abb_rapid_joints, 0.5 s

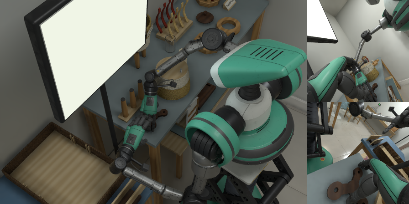R joints 104 -3 -136 66 -10 50 79, 435 98 16, 1 0 -100, -58 82 0, 96, tips 15 -12 123, 21 106 124, 4 106 125, -13 107 122, -28 104 102. L joints -6 14 36 120 111 -97 -59, 330 235 178, 21 -74 -64, -25 59 -77, 78, tips 15 0 124, 21 -93 125, 4 -93 125, -12 -94 122, -28 -95 107. Torso joints 274. Base. Camera -351 832 1506, 45 -43 -78, -72 -69 -4
T_ROB_R: MoveAbsJ [103.7,-2.9,-136.3,65.9,-10.5,50.3,78.5], vmax, fine, tool0;
T_ROB_R: g_MoveTo 96.0;
T_ROB_R: Set_thumb [15.0,-12.1,123.1];
T_ROB_R: Set_index [21.1,105.7,124.2];
T_ROB_R: Set_middle [4.0,106.4,125.3];
T_ROB_R: Set_ring [-12.5,106.7,121.6];
T_ROB_R: Set_little [-28.1,104.4,102.2];
T_ROB_L: MoveAbsJ [-6.1,14.5,35.9,119.9,110.9,-96.6,-59.3], vmax, fine, tool0;
T_ROB_L: g_MoveTo 77.9;
T_ROB_L: Set_thumb [15.1,-0.3,124.1];
T_ROB_L: Set_index [21.0,-93.1,125.2];
T_ROB_L: Set_middle [4.1,-93.3,125.3];
T_ROB_L: Set_ring [-12.4,-93.8,121.5];
T_ROB_L: Set_little [-28.0,-95.4,106.8];
Set_torso [274.1];
Set_base [0.0,0.0,0.0];

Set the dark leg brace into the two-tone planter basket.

T_ROB_R: MoveAbsJ [103.2,-2.2,-134.9,66.0,-12.7,50.4,79.7], vmax, fine, tool0;
T_ROB_R: g_MoveTo 81.6;
T_ROB_R: Set_thumb [15.2,-2.5,124.6];
T_ROB_R: Set_index [21.0,96.6,125.4];
T_ROB_R: Set_middle [4.0,95.6,125.3];
T_ROB_R: Set_ring [-12.5,93.5,121.7];
T_ROB_R: Set_little [-27.6,93.9,107.3];
T_ROB_L: MoveAbsJ [-6.1,14.5,35.9,120.0,110.9,-96.6,-59.2], vmax, fine, tool0;
T_ROB_L: g_MoveTo 78.1;
T_ROB_L: Set_thumb [15.2,0.2,124.7];
T_ROB_L: Set_index [21.0,-93.1,124.8];
T_ROB_L: Set_middle [4.1,-93.9,125.3];
T_ROB_L: Set_ring [-12.5,-93.6,121.6];
Set_base [0.1,0.0,0.0];
